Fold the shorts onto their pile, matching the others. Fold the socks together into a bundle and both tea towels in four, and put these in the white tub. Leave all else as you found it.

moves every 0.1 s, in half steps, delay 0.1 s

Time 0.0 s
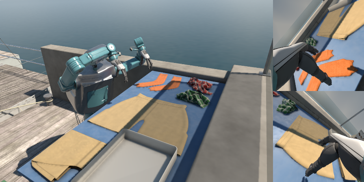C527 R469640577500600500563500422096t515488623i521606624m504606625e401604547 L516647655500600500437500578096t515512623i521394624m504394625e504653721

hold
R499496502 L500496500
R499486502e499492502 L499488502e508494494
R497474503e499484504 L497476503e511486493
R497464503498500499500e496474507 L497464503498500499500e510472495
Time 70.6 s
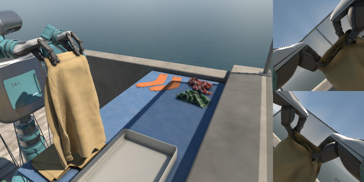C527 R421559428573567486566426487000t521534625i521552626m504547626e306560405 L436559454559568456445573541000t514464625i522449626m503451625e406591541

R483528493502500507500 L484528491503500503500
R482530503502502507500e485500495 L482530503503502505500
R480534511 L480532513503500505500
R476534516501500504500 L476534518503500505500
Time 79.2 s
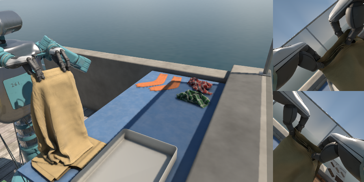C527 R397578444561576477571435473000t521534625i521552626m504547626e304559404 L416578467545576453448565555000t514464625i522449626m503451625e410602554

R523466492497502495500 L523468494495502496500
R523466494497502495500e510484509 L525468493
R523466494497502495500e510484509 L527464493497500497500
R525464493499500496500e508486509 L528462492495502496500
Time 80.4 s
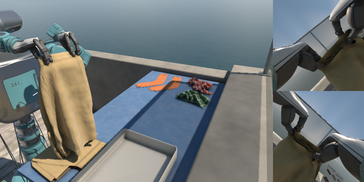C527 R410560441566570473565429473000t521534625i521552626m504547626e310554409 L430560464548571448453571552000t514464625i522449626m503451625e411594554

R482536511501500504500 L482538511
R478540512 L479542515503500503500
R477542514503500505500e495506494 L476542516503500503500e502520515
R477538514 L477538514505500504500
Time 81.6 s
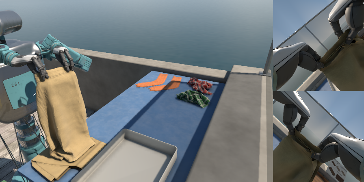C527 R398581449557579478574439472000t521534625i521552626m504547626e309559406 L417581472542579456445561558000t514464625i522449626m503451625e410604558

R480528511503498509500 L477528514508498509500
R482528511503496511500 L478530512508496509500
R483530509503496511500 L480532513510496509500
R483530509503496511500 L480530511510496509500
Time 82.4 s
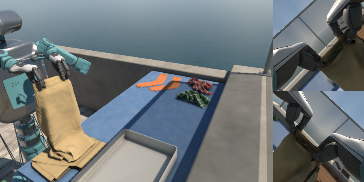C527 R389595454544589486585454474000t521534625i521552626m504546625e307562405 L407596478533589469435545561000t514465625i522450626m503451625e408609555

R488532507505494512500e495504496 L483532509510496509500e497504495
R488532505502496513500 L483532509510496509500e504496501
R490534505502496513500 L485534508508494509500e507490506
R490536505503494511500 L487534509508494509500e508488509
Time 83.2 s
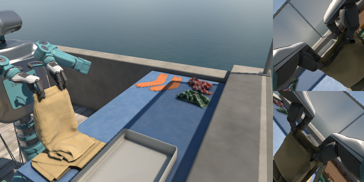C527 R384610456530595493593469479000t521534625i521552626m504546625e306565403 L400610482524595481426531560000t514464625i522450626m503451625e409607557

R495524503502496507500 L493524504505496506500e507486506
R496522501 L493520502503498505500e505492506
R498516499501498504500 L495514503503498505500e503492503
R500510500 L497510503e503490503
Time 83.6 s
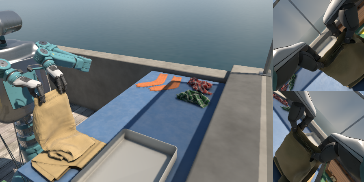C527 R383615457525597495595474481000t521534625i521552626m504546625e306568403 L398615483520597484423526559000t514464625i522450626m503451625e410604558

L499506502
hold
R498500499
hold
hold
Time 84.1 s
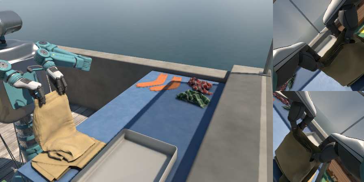C527 R383617457524597495595475481000t521534625i521552626m504546625e306568403 L398617483519597485422524558000t514464625i522450626m503451625e411603558

hold
hold
R507502496499500502500 L507502496502500501500e503492503
R513504491501500504500 L515504492503500503500e505484506
R521506485502500507500 L524506488505500506500e508478509
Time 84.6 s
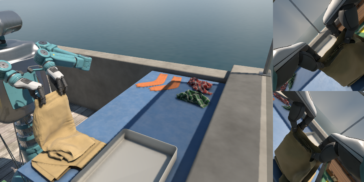C527 R384617456523597495595477481000t521534625i521552626m504546625e307568403 L399617482518597486422523558000t514464625i522450626m503451625e411602559

R529508481502500509500 L530508484505500506500e505486506
R538514478501500511500 L537512480507500506500e503492503
R543516473501500511500 L545514476508500509500
R544520471503500511500 L547518475508500509500
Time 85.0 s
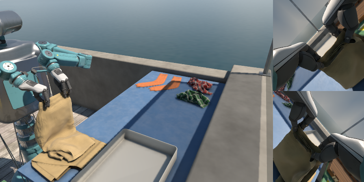C527 R390619453517599497597483481000t521534625i521552626m504546625e309568404 L405619479514599490421517559000t514464625i522450626m503451625e412600559

R544522471503500511500 L545520474506502508500
R543524473502500509500 L545522474504502507500
R543524473500500506500 L547524476503500505500
R543526473500500506500e528506512 L545526476505500506500
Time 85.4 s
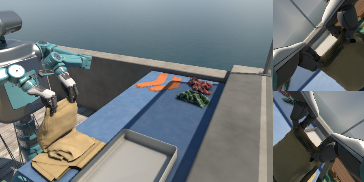C527 R399624448510600498598490481000t521534625i521552626m504546625e314571405 L414624473508600494421510560000t514464625i522450626m503451625e411600558

R542528473500500508500e526504512 L542526477505500506500
R537524475500500506500 L537524480503500505500
R529522479501502504500 L532522484503500503500
R521518485501502504500 L524518488
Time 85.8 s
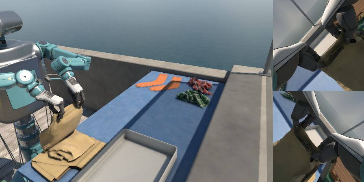C527 R407629443505600499598495481000t521535625i521552626m504546625e319572408 L422629469504600497420505560000t514464625i522450626m503451625e411601556

R516514488 L517512493502500501500
L509508497
L504502499
L502500501500500500500
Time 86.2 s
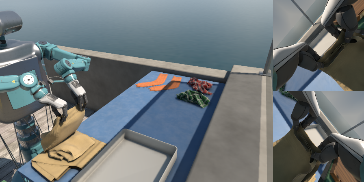C527 R410631441503600500598497481000t521535625i521552626m504546625e322574409 L425631467503600498420503560000t514464625i522450626m503451625e410602554

hold
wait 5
R501498496 L501498502e499506498
Re501502498 Le501510496
R499498498e499506498 L500498500e506512495
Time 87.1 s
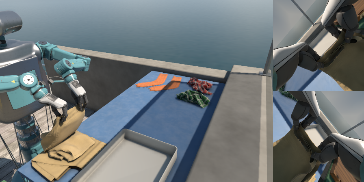C527 R410631441503600500598497481000t521535625i521552626m504546625e322574409 L425631467503600498420503560000t514464625i522450626m503451625e410602554

R499498498e499512496 Le508512494
Re500516494 L502496501e511514493
R499496498e500518494 L501496502e512518493
Re500520494 Le513520491
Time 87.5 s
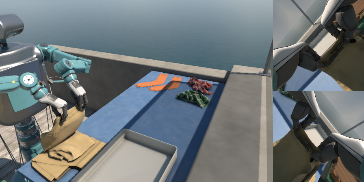C527 R410631441503600499598497481000t521535625i521552626m504546625e322578408 L425631467503600498420503560000t514464625i522450626m503451625e412606553

Re502520494 Le514520489
Re502522494 Le514520488
Re502522494 Le514520488
Re502520494 Le512518489
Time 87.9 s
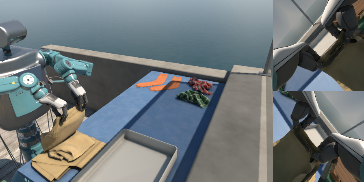C527 R410631441503600499598497481000t521535625i521552626m504546625e323582406 L425632467503600498420503560000t514464625i522450626m503451625e415611550

R499498498e504520495 Le512516489
Re504518495 L499498502e509514490
R499500498e503514497 Le507512492
Re501508498 L502498501e506506495
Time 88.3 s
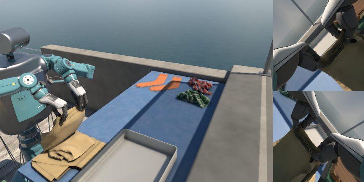C527 R410631441503600500598497481000t521535625i521552626m504546625e323586405 L425632467503600498420503560000t514464625i522450626m503451625e417615548

R499500498 Le503504497
hold
hold
hold
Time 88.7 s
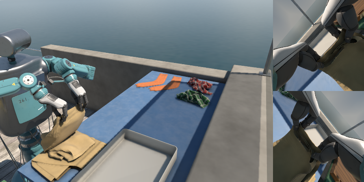C527 R410631441503600499598497481000t521535625i521552626m504546625e323587405 L425631467503600498420503560000t514464625i522450626m503451625e417615548

hold
hold
R504504495499500502500 L504504499502500501500
R508508494501500504500 L509508497
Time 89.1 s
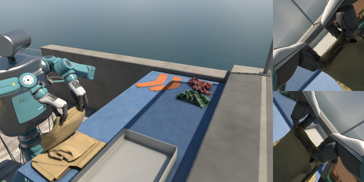C527 R410631441503600499598497481000t521535625i521552626m504546625e323587405 L425631467503600498420503560000t514464625i522450626m503451625e417615548

R513514491500500506500 L514512494503500503500
R516518488500500506500 L517516493505500506500e501492498
R521522485500500506500 L522522490505500506500e502484501
R524526484502500509500 L526526489505500506500e499490496
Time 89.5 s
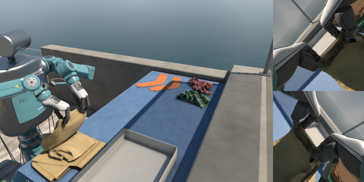C527 R413634440499600500598501481000t521535625i521552626m504546625e326588406 L428634466500600501420499560000t514464625i522450626m503451625e417615547

R528534483501500511500 L531532486506500508500
R531540480501500511500 L532538484507500511500
R531542480502500513500 L532542484507500511500
R529542479502500513500 L531542486508500509500
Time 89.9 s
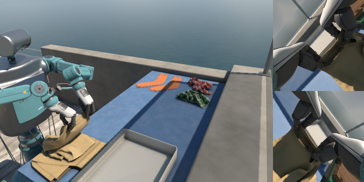C527 R419641437492600502598508481000t521535625i521552626m504546625e331591409 L434641463493600505420491560000t514464625i522450626m503451625e416614545

R526542483500502513500 L529542486508500509500
R524544482501502511500 L527542487508500509500
R524546484501500511500 L526544489506500508500
R524546484501500511500 L526546489506500508500
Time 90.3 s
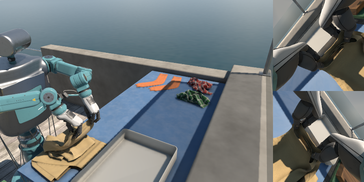C527 R424650434483599504597517481000t521535625i521552626m504546625e338596413 L439650460486598510421483559000t514464625i522450626m503451625e413616540

R522548484500500513500 L524548488508500509500
R519548485500500513500 L522546490508500509500
R517546486501500511500 L519544491507500506500e481492467
R514540489500502508500 L516540494507500504500e481486467
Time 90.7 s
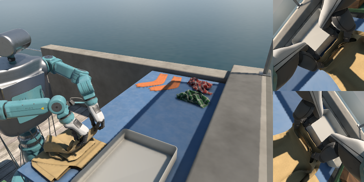C527 R429660431475597505595525482000t521535625i521552626m504546625e345602419 L443660457479597515423474558000t514464625i522450626m503451625e409617533

R511532491498502508500 L514532496508500502500e477488466
R509528492498502508500 L511526497506498502500e475490463
R506522495498502508500 L509520498506498502500e474490469
R503516497 L508514500e476490474
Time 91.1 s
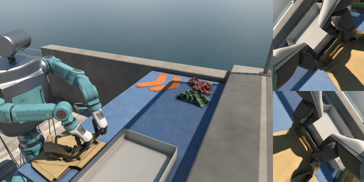C527 R431667430471595507594530483000t521535625i521552626m504546625e350608424 L446667456474595517425469558000t514464625i522450626m503451625e404614525

Le486494483
hold
L501500502
hold
hold
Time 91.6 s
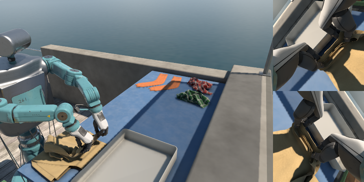C527 R431668430471595507594530483000t521535625i521552626m504546625e350608425 L446668456474595517424469558000t514464625i522450626m503451625e402614524

R499500498
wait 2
R501508496494502498500 L506506502500500492500
R502516494492502491500 L506514502496500486500
R502520494491502489500i496472485 L506520502494498484500
R502518494493502488500e486498483 L506520502494500484500e526518537
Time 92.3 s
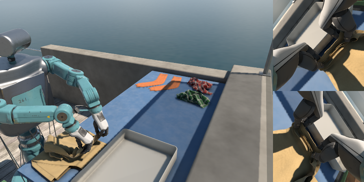C527 R432669430474596506595526482000t521535625i521552626m504546625e349609423 L447669456478596516423473558000t514464625i522450626m503451625e405616527

R502518494493502488500 L506520502494500484500
R502516494495502488500 L505520504494500484500
R501512496496500493500 L503514503
L503506503499500496500
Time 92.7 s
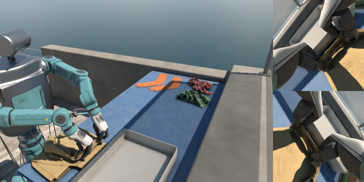C527 R433673429484599502597516481000t522535624i522552626m504546625e346609420 L448673455488599510421484559000t514464625i522450626m503451625e409620534

hold
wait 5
Rt498535483i496473486m501490493 Lt505463482i496525487m502509494
Rt496522491i498486493m500500497 Lt503477490i498512494m501500497
Rt494501498i499507500m500513501 Lt501499498i499491501m501488500
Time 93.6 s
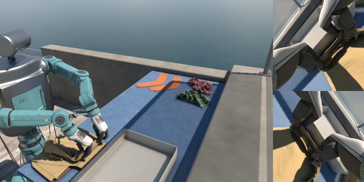C527 R433674429485599501597515481000t522535624i522552626m504546625e346609419 L448674455490599510421486560000t514464625i522450626m502451625e410620534

Rt493489500i499512499m500523501 Lt501512499i499486499m502481501
Rt493486500i497516498m500520500 Lt501515500i500481499m502482501
Rt495486501i498516498m500514500 Lt500517501i500484499
Rt497490500i499509500m500505500 Li500492500m500496500
